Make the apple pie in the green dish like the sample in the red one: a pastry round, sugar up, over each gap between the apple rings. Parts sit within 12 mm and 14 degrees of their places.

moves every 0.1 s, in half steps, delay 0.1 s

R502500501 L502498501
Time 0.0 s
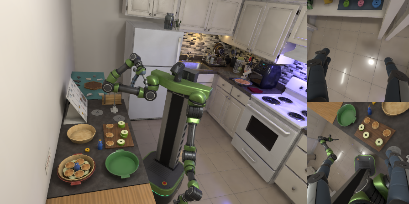C528 R493660619501588453420529553126t500425646i512574647m488574647e426683651 L583825455475587458461531587126t500575645i512426647m488426647e609773549

R502498501 L502496501
R502492501e501494494 L502492501e499492497
R502482504e500486496 L502484501e498482499
R502472504e500474496 L500472500e498472499
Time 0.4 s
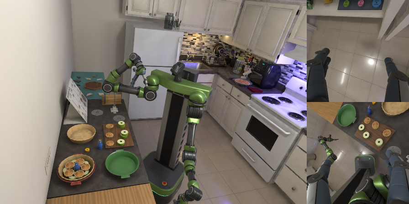C528 R493659619501588453420529553126t500425646i512574647m488574647e426682651 L583823455475587458461531587126t500575645i512426647m488426647e609772549

R502464504e500466496 L502462501e498462499
R502454504e500458493 L501454503e498454499
R502446501e501448494 L502446501e498448499
R502438501e501442494 L502438501e499446497
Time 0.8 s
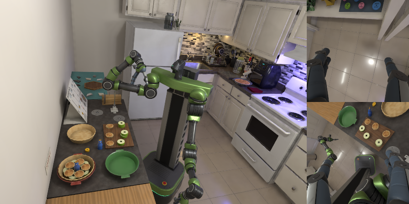C528 R493653619501588453420529553126t500425646i512574647m488574647e426677651 L583818455475587458461531587126t500575645i512426647m488426647e609768549

R502436501e501440494 L500434500e499446497
R502438501e501442494 L500438500e499446497
R502444504e501446494 L499444502e498446499
R502446504e500448496 L501446503e500446500
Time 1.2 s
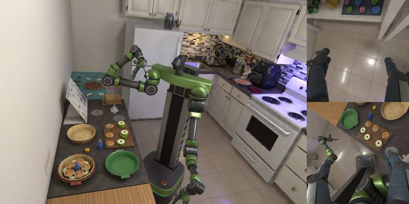C528 R493643619501588453420529553126t500425646i512574647m488574647e426667651 L583807455475587458461531587126t500575645i512426647m488426647e609759549

R502446504e500448496 L501446503e500446500
R502444501e500448493 L502444501e501446498
R502446501e500450493 L502446501e499446497
R502448501e500452493 L502448501e499446497
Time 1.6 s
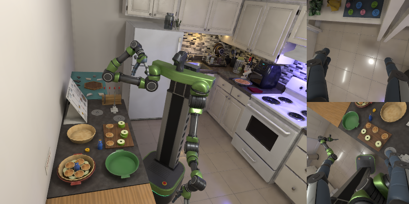C528 R493634619501588453420529553126t500425646i512574647m488574647e426658651 L583798455475587458461531587126t500575645i512426647m488426647e609750549

R503448502e501450494 L502446501e499446497
R502448504e501450494 L502446501e499446497
R502448504e501450494 L502446501e499446497
R502448504e500450493 L502448501e499446497
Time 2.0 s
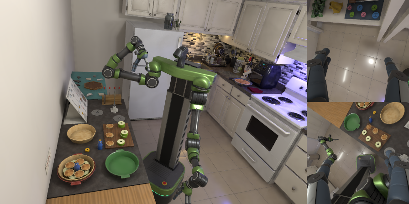C528 R493624619501588453420529553126t500425646i512574647m488574647e426647651 L583789455475587458461531587126t500575645i512426647m488426647e609739549

R502448501e500452493 L502448501e498446499
R502448501e500452493 L502448501e498446499
R502444501e500448493 L502444501e498446499
R502444504e501448494 L501446503e498446499
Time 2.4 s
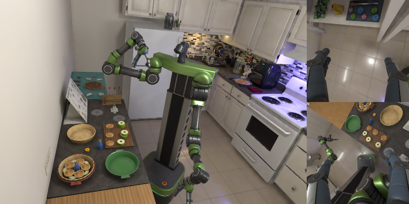C528 R493616619501588453420529553126t500425646i512574647m488574647e426639651 L583780455475587458461531587126t500575645i512426647m488426647e609730549

R502446504e501448494 L501446503e498446499
R502446504e501448494 L501446503e499446497
R503448502e500450493 L500446500e499446497
R502448501e500452493 L500448500e499446497
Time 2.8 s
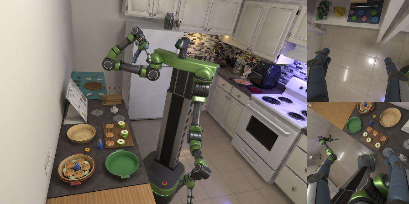C528 R493608619501588453420529553126t500425646i512574647m488574647e426632651 L583772455475587458461531587126t500575645i512426647m488426647e609724549

R502448501e500452493 L502448501e499446497
R501446503e500450493 L502446501e499446497
R502446504e501450494 L502446501e499446497
R502448504e500450493 L502446501e499446497
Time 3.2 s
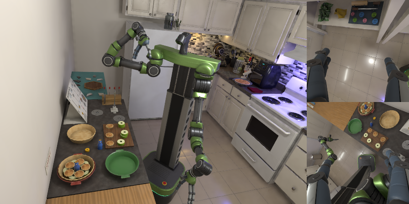C528 R493598619501588453420529553126t500425646i512574647m488574647e426621651 L583763455475587458461531587126t500575645i512426647m488426647e609713549

R503448502e500450493 L502446501e499446497
R503448502e500450493 L502446501e499446497
R503446502e500450493 L502446501e498446499
R502446504e500450493 L501448503e498446499
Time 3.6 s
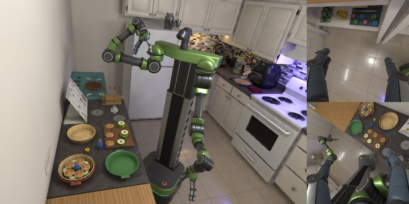C528 R493591619501588453420529553126t500425646i512574647m488574647e426615651 L583755455475587458461531587126t500575645i512426647m488426647e609706549

R502446504e500450493 L501446503e498446499
R501450503e500452493 L501448503e498446499
R501456503e500458493 L502454501e499446497
R502464501e500466493 L502464501e499450497
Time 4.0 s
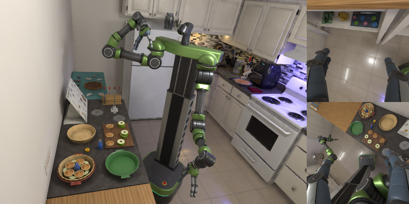C528 R493582619501588453420529553126t500425646i512574647m488574647e426606651 L583746455475587458461531587126t500575645i512426647m488426647e609697549

R503472502 L502474501e499464497
L502484501e499478497
hold
hold
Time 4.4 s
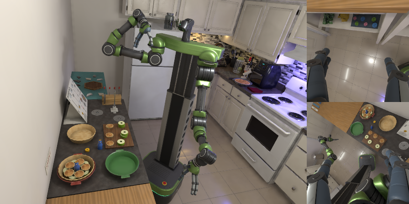C528 R493578619501588453420529553126t500425646i512574647m488574647e426601651 L583742455475587458461531587126t500575645i512426647m488426647e609691549

hold
hold
B501499494
B503495479
B505491462
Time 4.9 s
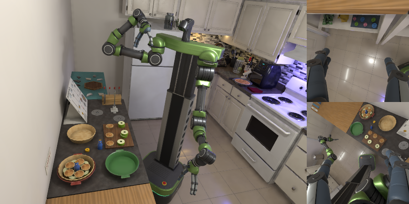C528 R493578620501588453421529554126t500425646i512574647m488574647e426601652 L581742455474587458462531587126t500575645i512426647m488426647e608691549

B507489450
B507488449
B506490458
B503494476
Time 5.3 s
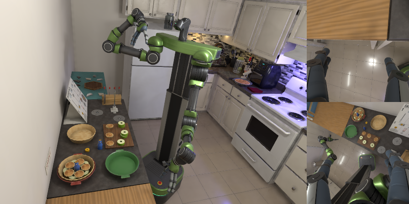C528 R483578634494588454430529565126t500425646i512574647m488574647e422601677 L544742457469587463476531592126t500575645i512426647m488426647e586691546

hold
hold
hold
hold
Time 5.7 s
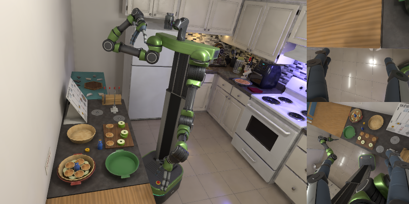C528 R484578635493588454431529566126t500425646i512574647m488574647e423600679 L543742457468587463477531592126t500575645i512426647m488426647e585691546

hold
hold
hold
hold
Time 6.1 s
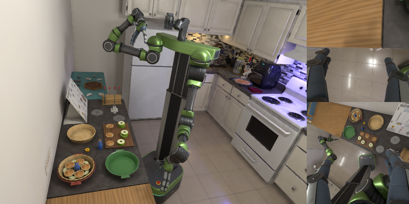C528 R483578635493588454431529566126t500425646i512574647m488574647e423601678 L542742457468587463477531592126t500575645i512426647m488426647e585691546

hold
hold
hold
hold
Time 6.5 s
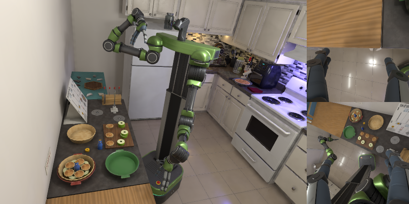C528 R484578635493588454431529566126t500425646i512574647m488574647e422601679 L543742457468587463477531592126t500575645i512426647m488426647e585691546

hold
R484508495494504494500t500508500i500492500m500492500
R466520487488508488500t500512500i500488500m500488500
R443536475481514482500t500511500i500489500m500489500
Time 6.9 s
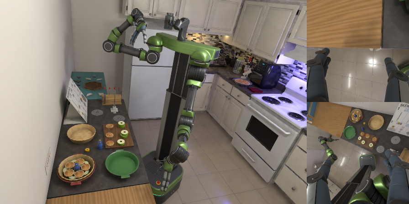C528 R481579634494587452433532566118t500432646i512567647m488567647e422605678 L542742457468587463477531592126t500575645i512426647m488426647e585691546

R425548465475520476500t500510499i500490499m500490499
R417560460472524469500t500511500i500489500m500489500
R413566458471526466500t500511500i500489500m500489500
R420572459470526464500t500512500i500488500m500488500
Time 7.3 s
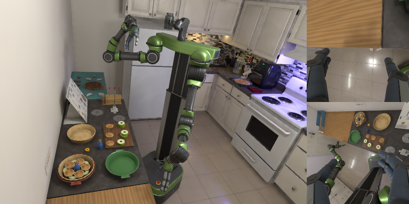C528 R470587628501581441445550567095t500443646i512555647m488555647e423624677 L542742457468587463477531592126t500575645i512426647m488426647e585691546

R426574460471526462500t500511500i500489500m500489500
R432578462471526462500t500511500i500489500m500489500
R437580460474526461500t500511500i500488500m500488500
R440584460474526461500t500512500i500488500m500488500
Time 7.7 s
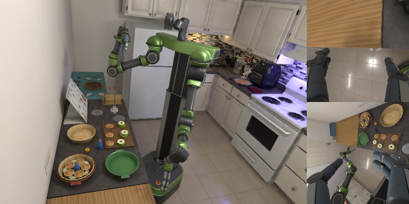C528 R457599621508569428468570564069t500456646i512542647m488542647e433654674 L542742457468587463477531592126t500575645i512426647m488426647e585691546

R445586460475524460500t500512500i500488500m500488500
R447590459475524460500t500512500i500488500m500488500
R452592460475524460500t500502500i500499500m500499500
R455596462477526461500t500508498i500494499m500494499
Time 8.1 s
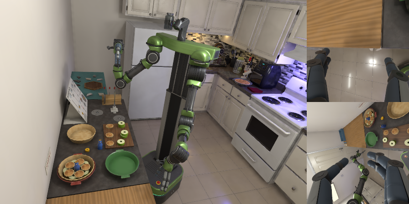C528 R447613613512555418495583555042t500470646i512529647m488529647e452679670 L542742457468587463477531592126t500575645i512426647m488426647e585691546

R458600461477528461500t500504500i500496500m500496500
R461606460477528461500t500507499i500494499m500494499
R465610458477528461500t500514496i500488497m500488497
R468614460477528461500t500502500i500498500m500498500
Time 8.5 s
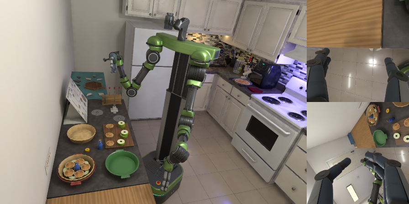C528 R440630606510541409522588542032t500476645i512524646m488524646e477696667 L542742457468587463477531592126t500575645i512426647m488426647e585691546

R472618460479530462500t500508498i500493499m500493499
R476622462479532462500t500494503i500503502m500503502
R479624464479534462500t500495502
R482624468480534463500i500504501m500504501
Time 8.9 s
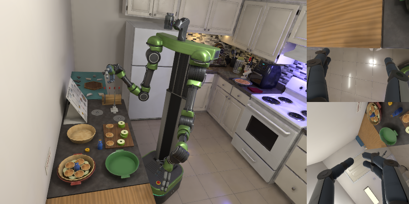C528 R435649599502527404548584525023t500480645i512520646m488520646e505703667 L542742457468587463477531592126t500575645i512426647m488426647e585691546

R484622472480534463500
R484618476482534464500t500499500
R484614484482536464500
R484608488483536462500
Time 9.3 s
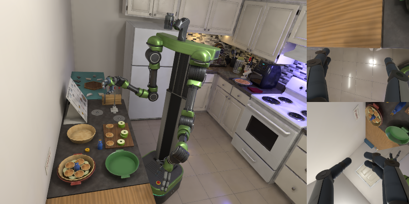C528 R432669594488517402567574504030t500476646i512523647m488523647e526704672 L543742457468587463477531592126t500575645i512426647m488426647e585691546

R482604494484534460500
R480596498484534460500
R480592502485532459500
R479586504485532459500
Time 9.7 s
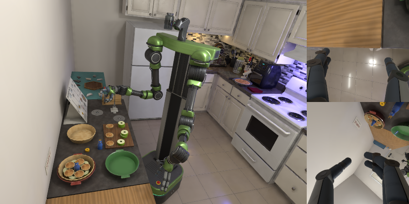C528 R428686592472512405581556483030t500476646i512523647m488523647e535702677 L543742457468587463477531592126t500575645i512426647m488426647e585691546

R478582506485530459500
R475578506485530459500
R475576506484528456500
R475572506484528456500
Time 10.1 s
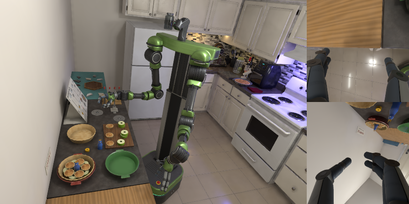C528 R424699593459512410587534465030t500476646i512523647m488523647e537701681 L543742457468587463477531592126t500575645i512426647m488426647e585691546

R475570506485526454500
R476566505485524454500
R476564505484524453500
R477560503483524455500
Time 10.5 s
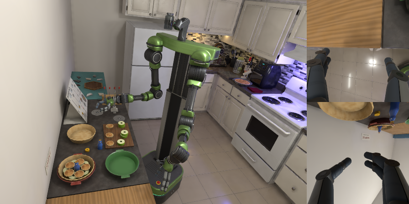C528 R419711594449516415586507450030t500476646i512523647m488523647e534701681 L542742457468587463477531592126t500575645i512426647m488426647e585691546

R478556501483524455500
R481554500483524455500
R483552501483522455500
R483550501483522455500
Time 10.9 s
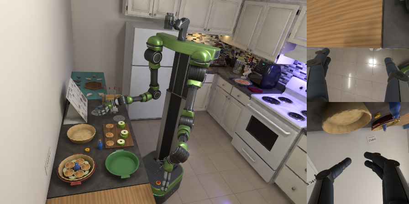C528 R415722594442522421575476438030t500476646i512523647m488523647e529703679 L542742457468587463477531592126t500575645i512426647m488426647e585691546

R484548500481522454500
R485544498481522454500
R486542496481522454500
R489540496481520454500
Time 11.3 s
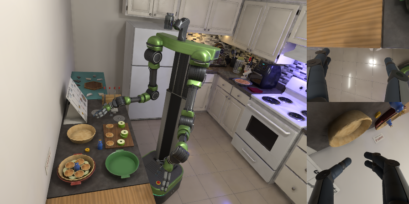C528 R413729594439528426560454434030t500476646i512523647m488523647e526703677 L542742457468587463477531592126t500575645i512426647m488426647e585691546

R490536497481520454500
R490532497481520454500
R492530498484520453500
R493526496484520453500
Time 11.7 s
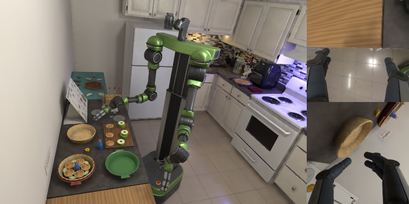C528 R411736593439537430534432435030t500476646i512523647m488523647e520704672 L542742457468587463477531592126t500575645i512426647m488426647e585691546

R493524496482520452500
R495520497481520454500
R495516497481520454500
R496512500484520453500
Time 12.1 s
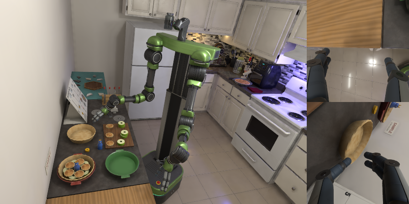C528 R410740592442546432506420440030t500476646i512523647m488523647e514704668 L542742457468587463477531592126t500575645i512426647m488426647e585691546

R496508500484520453500
R497504501485518454500
R496500502485516459500
R498498503488512465500
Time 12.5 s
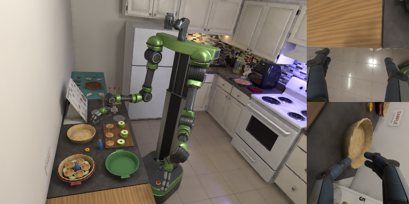C528 R409741592448554434478417449030t500476646i512523647m488523647e508704664 L542742457468587463477531592126t500575645i512426647m488426647e585691546

R500496504490508473500
hold
R501496503498502492500
hold
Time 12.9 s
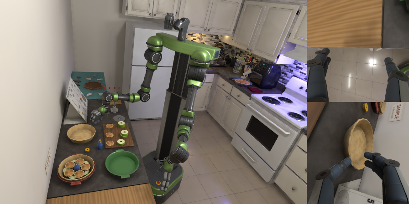C528 R409741592452557434467418453030t500476646i512523647m488523647e505703663 L542742457468587463477531592126t500575645i512426647m488426647e585691546

hold
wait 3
R500500504
hold
hold
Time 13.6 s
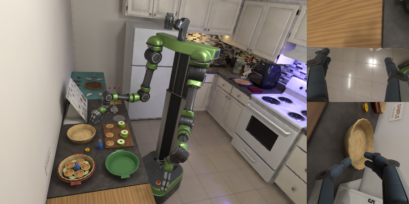C528 R409741592452558434466418453030t500476646i512523647m488523647e505703663 L542742457468587463477531592126t500575645i512426647m488426647e585691546

hold
R499516495
R494532487
R491546483
R490550485t500505500i500496500m500496500
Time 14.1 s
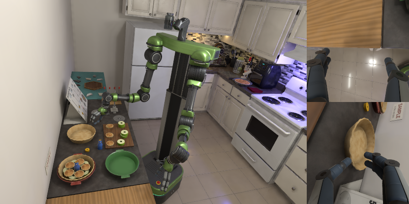C528 R408744591452558434466418453030t500476646i512523647m488523647e504703662 L543742457468587463477531592126t500575645i512426647m488426647e585691546

R491546488t500506500i500495500m500495500
R493538491i500495500m500495500
R498524496t500506500i500495500m500495500
Rt500506500i500495500m500495500
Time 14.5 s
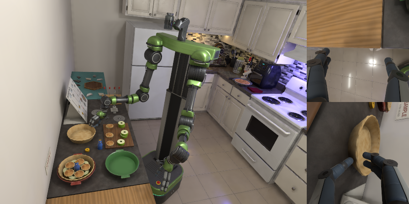C528 R407752589452558434466418453020t500481646i512518647m488518647e502703661 L542742457468587463477531592126t500575645i512426647m488426647e585691546

Rt500506500i500495500m500495500
Rt500506500i500495500m500495500
Rt500506500i500495500m500495500
Rt500506500i500495500m500495500
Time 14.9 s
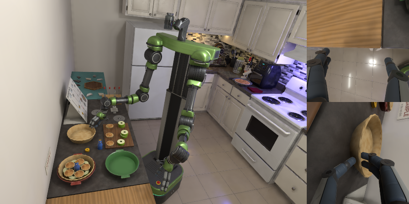C528 R407753588452558434466418453009t500487646i512514647m488514647e502703661 L542742457468587463477531592126t500575645i512426647m488426647e585691546

Rt500502499i500499499m500499499
Rt500507496i500494497m500495497
Rt500503499i500497499m500497499
Rt500500501i500500501m500500501
Rt500498501i500502501m500502501
Rt500497500i500503500m500503500
Rt500495500i500504500m500504500
Rt500490499i500507499m500507499
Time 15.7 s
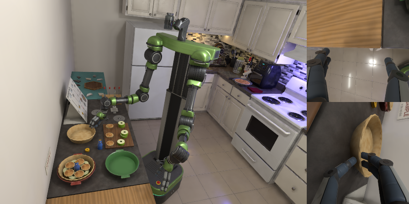C528 R407753588452558434466418453009t500488646i512514648m488514648e502703661 L542742457468587463477531592126t500575645i512426647m488426647e585691546

Rt500488499i500509499m500509499
Rt500491499i500507499
Ri500504500m500504500
hold
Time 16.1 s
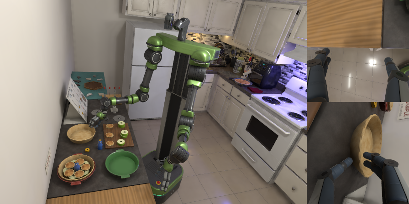C528 R407753588452558434466418453028t500477646i512522647m488522646e502703661 L542742457468587463477531592126t500575645i512426647m488426647e585691546

R501486505
R506464510
R510444515
R513436517
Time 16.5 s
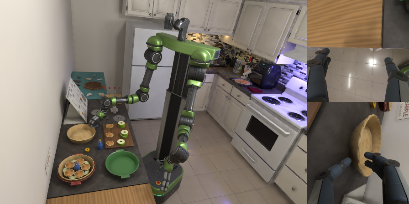C528 R407751589452558434466418453031t500475645i512523647m488523647e502703661 L542742457468587463477531592126t500575645i512426647m488426647e585691546

R511446516
hold
hold
hold
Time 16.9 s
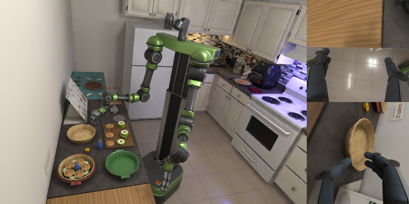C528 R409742591452558434466418453031t500475645i512523647m488523647e504703662 L543742457468587463477531592126t500575645i512426647m488426647e585691546

hold
R497514498497500501500
R493530491
R490544489
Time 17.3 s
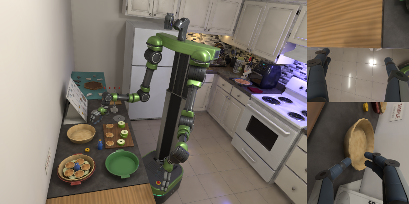C528 R408742591452558434466418453031t500475645i512523647m488523647e504703662 L542742457468587463477531592126t500575645i512426647m488426647e585691546

R491548488t500504500i500495500m500496500
R492544490t500505500i500494500m500495500
R495538492m500495500
R498524496t500505500i500494500m500495500
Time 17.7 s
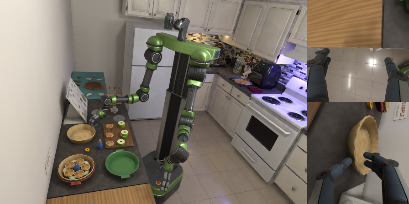C528 R407750589452557433466418454025t500478645i512520647m488521647e502703661 L542742457468587463477531592126t500575645i512426647m488426647e585691546

Rt500505500i500494500m500495500
Rt500505500i500494500m500495500
Rt500505500i500494500m500495500
Rt500505500i500494500m500495500
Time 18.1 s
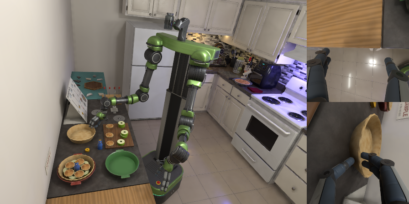C528 R406753588452557433466418454014t500484645i512514647m488515647e502703661 L542742457468587463477531592126t500575645i512426647m488426647e585691546

Rt500505500i500494500m500495500
Rt500505500i500499499m500494500
Rt500501500i500497499m500499500
R501488503499500502500t500506497i500492497m500495498
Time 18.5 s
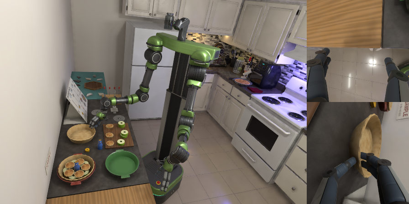C528 R406753588452557433466418454006t500488646i512511648m488511648e502703661 L542742457468587463477531592126t500575645i512426647m488426647e585691546

R501470503495500504500t500512494i500487495m500490495
R504448500491500507500t500516492i500485494m500487494
R512430496
R526416483493498503500i500485493
